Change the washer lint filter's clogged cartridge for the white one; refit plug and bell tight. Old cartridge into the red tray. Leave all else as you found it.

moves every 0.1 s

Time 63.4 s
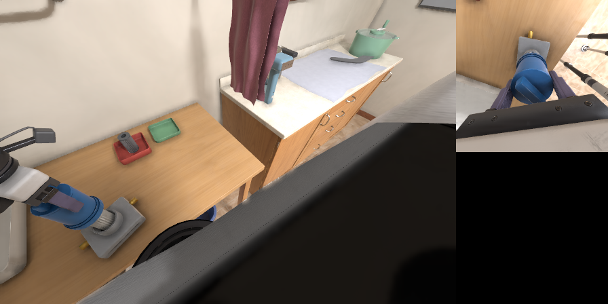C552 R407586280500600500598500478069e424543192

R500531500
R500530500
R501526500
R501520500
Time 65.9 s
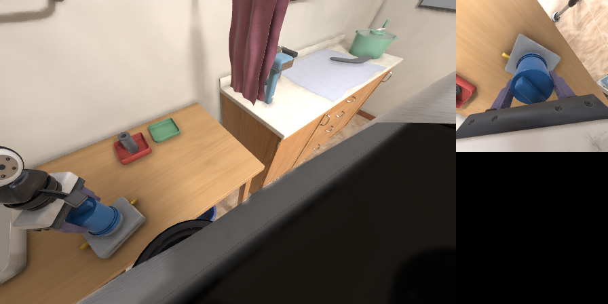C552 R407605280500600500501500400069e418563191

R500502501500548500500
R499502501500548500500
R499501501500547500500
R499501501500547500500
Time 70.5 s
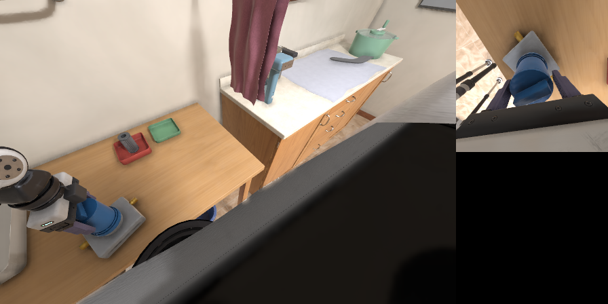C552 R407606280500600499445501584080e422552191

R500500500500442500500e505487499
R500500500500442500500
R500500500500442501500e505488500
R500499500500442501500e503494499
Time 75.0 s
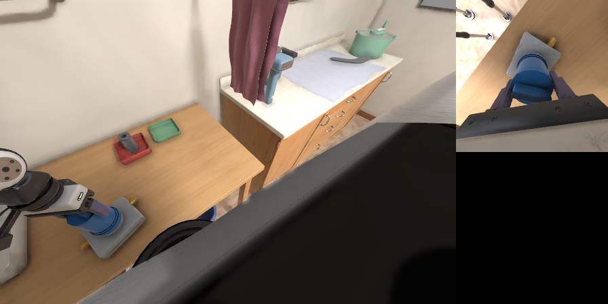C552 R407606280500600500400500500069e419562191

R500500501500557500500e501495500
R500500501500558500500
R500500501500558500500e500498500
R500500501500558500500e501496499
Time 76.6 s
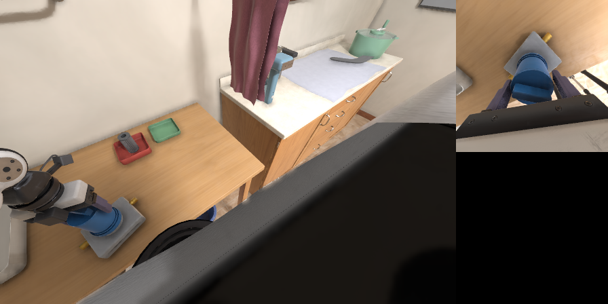C552 R407606280500600500594500534080e418567192

hold
hold
R500500500500497500500
R500500500500483500500e502491499
R500500500500466500500
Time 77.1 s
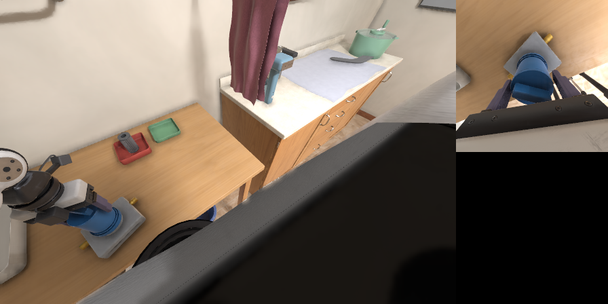C552 R407606280500600500590500544080e418566192

R500499500500453500500
R500500500500446500500
R500500500500443500500
R501500500500443500500
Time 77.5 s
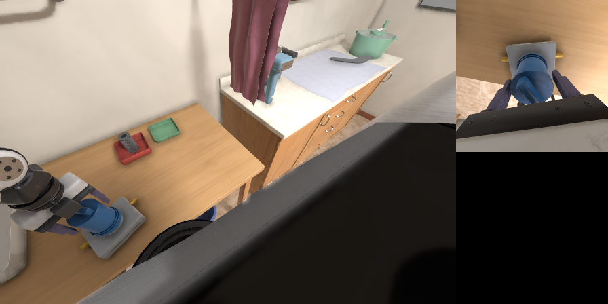C552 R407606280500600499536501593080e420559191

R500500500500443500500e507478498
R500500500500442500500
R500500500500442500500
R500500500500443500500
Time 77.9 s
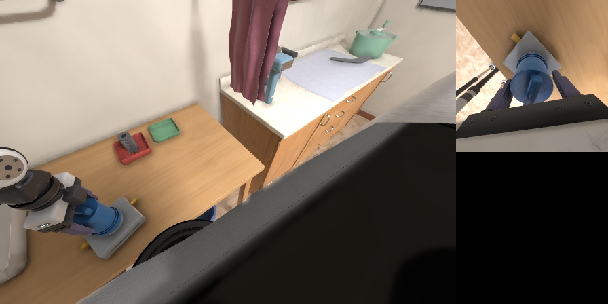C552 R407606280500600499455501589080e422550191

R500500500501443500500
R500500500501443501500e503495500
R500500500500443500500
R500500500500443500500e499502500
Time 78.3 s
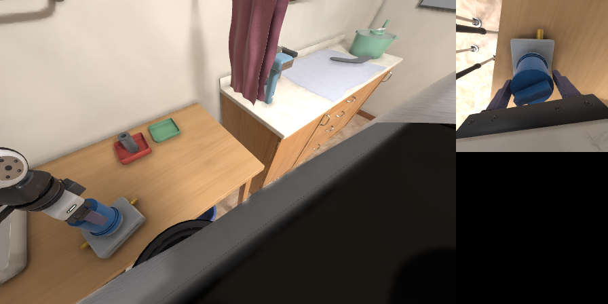C552 R407606280500600500404500527080e424545191

R500499499500442500500e501499500
R501500500500442500500e499504499
R500500500500443500500e501498500
R500500500500443500500e500500500
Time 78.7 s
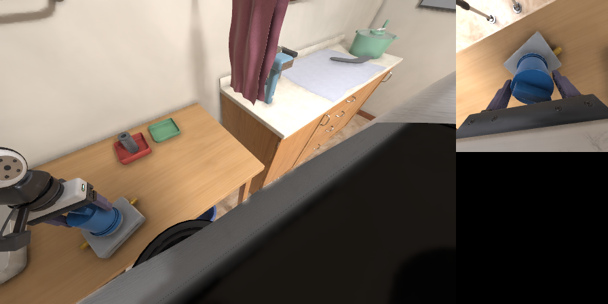C552 R407606280500600500416500446080e424545191

R500500500500442500500e500500500
R500500500500442500500e499502500
R500500500500443500500e500500500
R500500500500443500500e500502499
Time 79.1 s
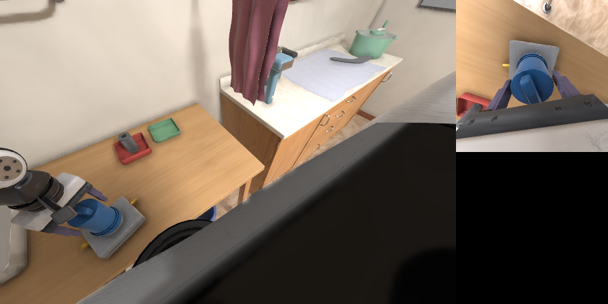C552 R407606280500600500484500401080e424546191

R500500500499443500500e499501501
R500500500499443500500e501496501
R500500500500443501500e501498500
R500500500500444501500e502495500
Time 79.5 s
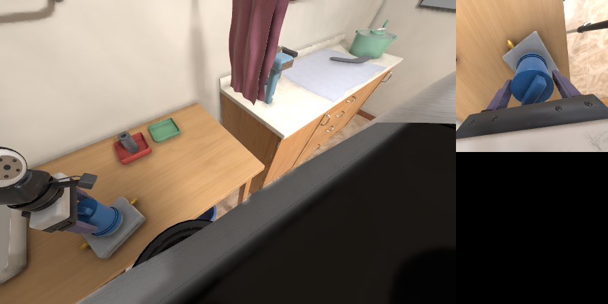C552 R407606280500600500562500422080e424545191

R500500500500450500500
R500500500500460500500
R500500500500477500500
hold
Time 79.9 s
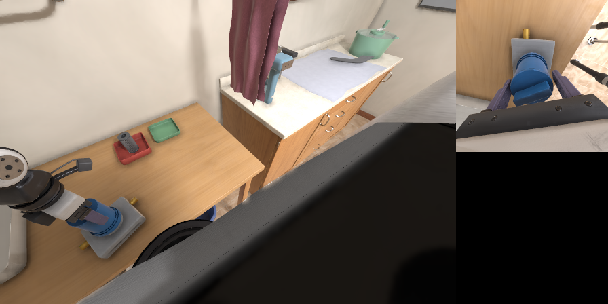C552 R407606280499600500595500468080e426540192

hold
hold
R500500500500500500460
R500500500500500500460
R500500500500500500460
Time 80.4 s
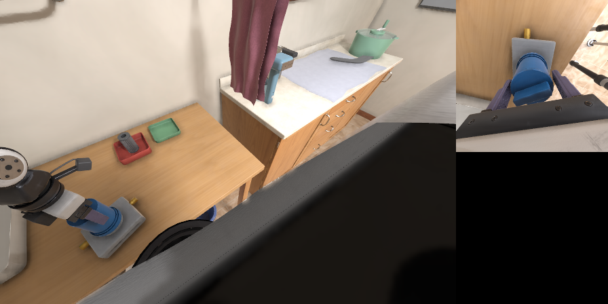C552 R407606280500600500595500469074e426540192

R500500500500500500460
R500500500500500500490
R500500500500500500490
R500500500500509500490
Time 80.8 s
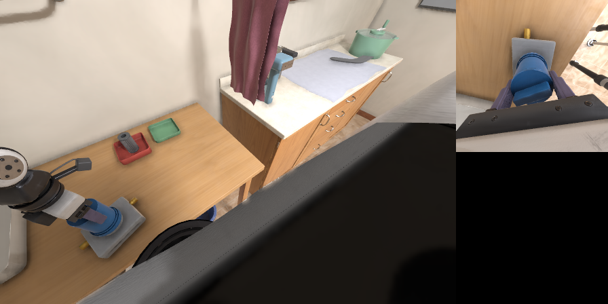C552 R407606280500600500595500468068e426540192

R500500500500525500500
R500500500500540500500
R500500500500549500500e491524498
R500500500500552500500
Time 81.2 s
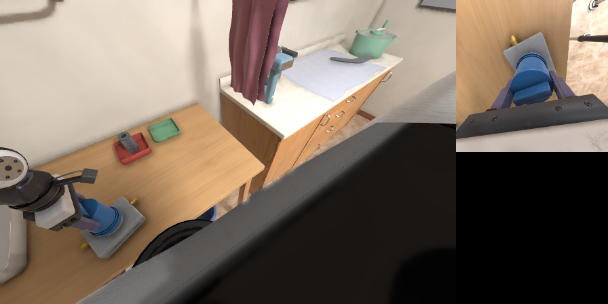C552 R407606280500600500560500420068e424546191

R500500500500554500500
R500500500500554500500
R500500500500554500500
R500500501500555500500
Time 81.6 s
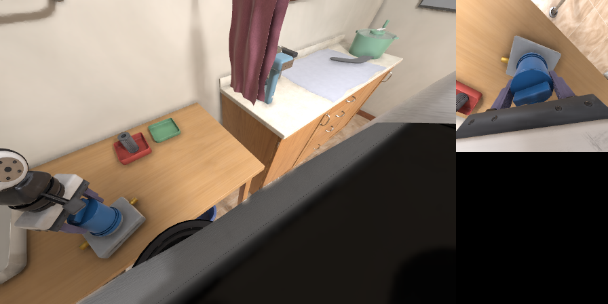C552 R407607280500600500486500401068e421555190

R500500501500555500500
R500500501500554500500e493521504
R500500500500554500500
R500500500500554500500e500500501
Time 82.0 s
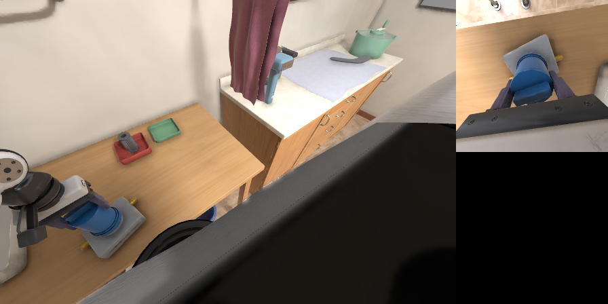C552 R407607280500600500419500441068e419563191

R500500501499555500500
R500500501499555500500e498502501
R500500501499555500500e500495500
R500500501500554500500
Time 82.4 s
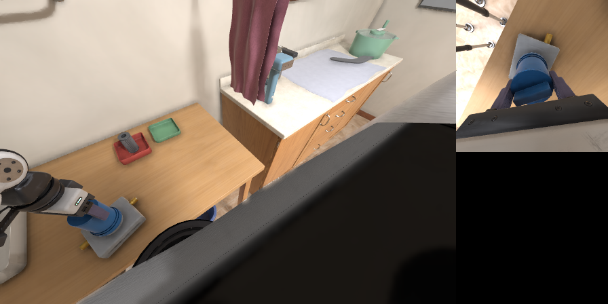C552 R407607280500600500401500517068e419562191

R500500501500554500500e498504502
R500500501500555500500e500496502
R500500501500555500500
R500500501500549500500
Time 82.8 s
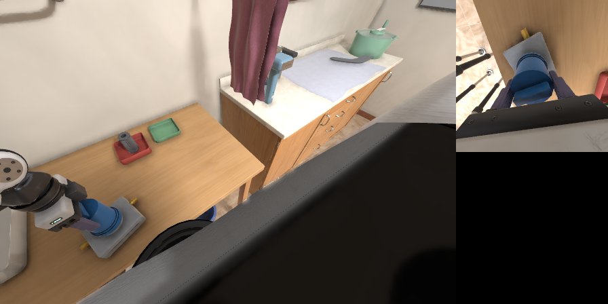C552 R407607280500600500442500582068e419563191

R500500501500541500500e500497501
R500500501500532500500e503486499
R500500501500524500500
R500500501500519500500
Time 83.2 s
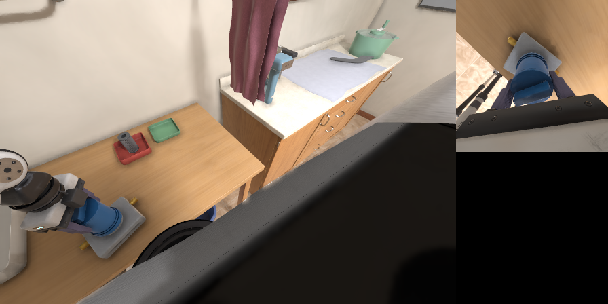C552 R407607280500600500482500598068e419561191

R500500501500518500500
R500500501500518500500
R500500501500518500500
R500500501500518500500
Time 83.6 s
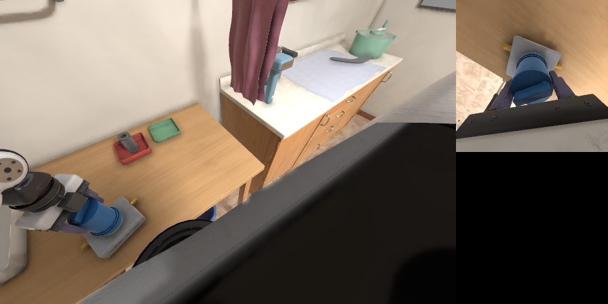C552 R407607280500600500508500600068e419564191

R500500501500518500500e500499500
R500500501500518500500e503488498
R500500500500518500500
R500500500500516500500e501495500
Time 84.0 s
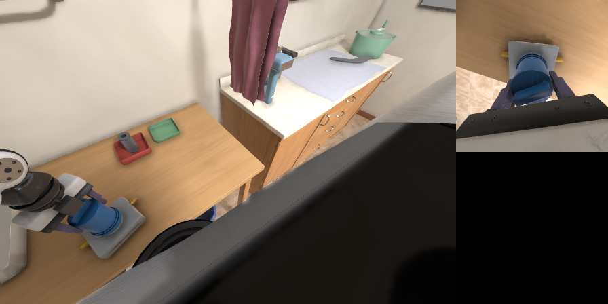C552 R407607280500600500532500595068e419561191

R500500501500511500500
R500500501500508500500
R500500500500500500500
hold
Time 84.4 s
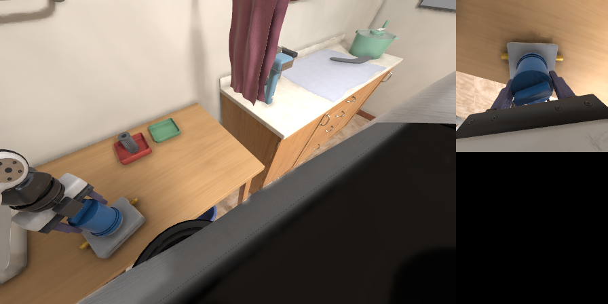C552 R407607280500600500537500593068e419561191

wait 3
R500500500500501500500
R500500500500504500500
hold
R500500500500503500528
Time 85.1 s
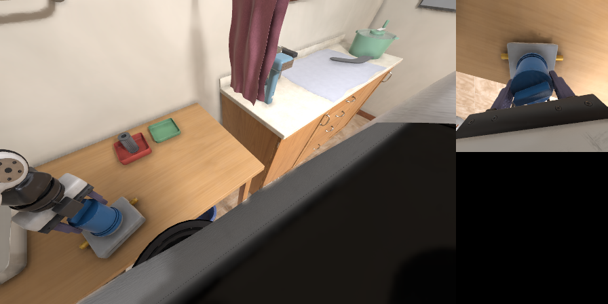C552 R407607280500600500537500593068e419561191

hold
hold
hold
hold
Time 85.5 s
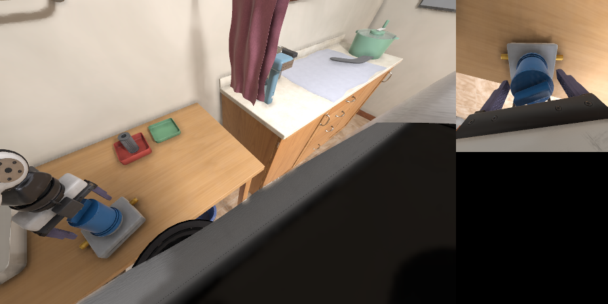C552 R407607280500600500539500592096e419561191

hold
R500497500500501500505
R500483500
R500468500500500500507
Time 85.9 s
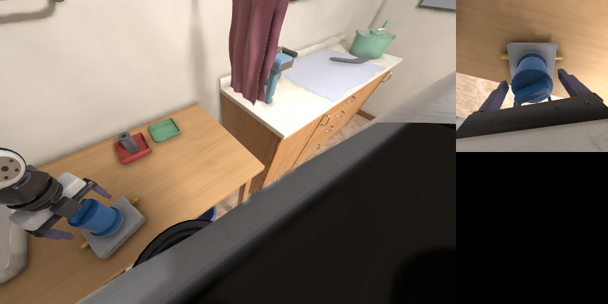C552 R407604280500600500540500592101e419560191

R500456499e509462502
R500453499e511459503
R500459500e508470504
R499471500
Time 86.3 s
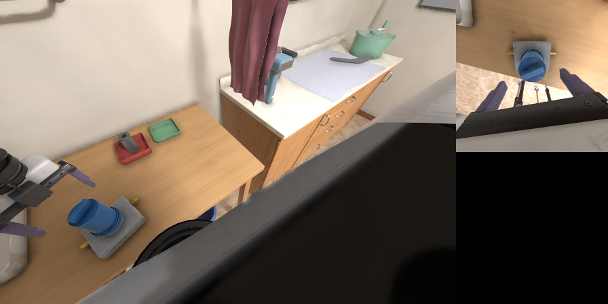C552 R407586280500600500540500592108e422547192

R499485500
R500495500
hold
hold
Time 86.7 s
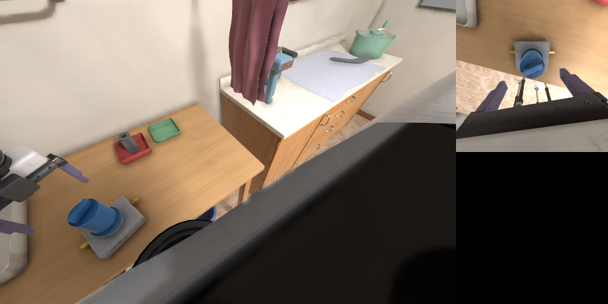C552 R407582280500600500540500592108e423545193

hold
hold
hold
hold
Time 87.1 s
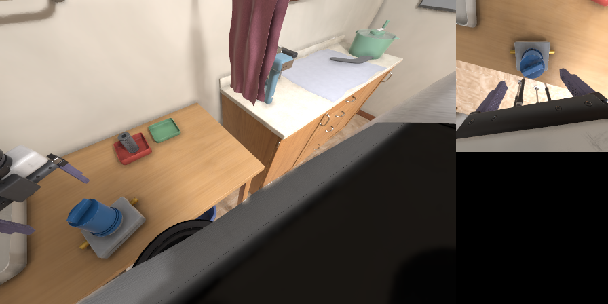C552 R407582280500600500540500592108e423545193

hold
hold
hold
hold
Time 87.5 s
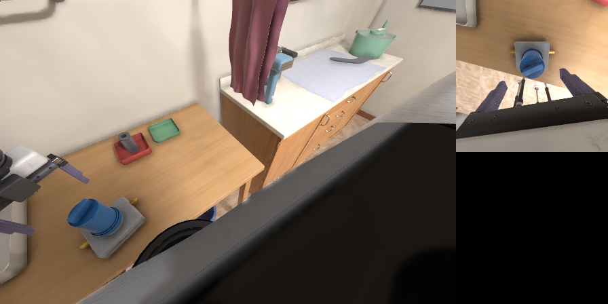C552 R407582280500600500540500592108e423545193

done
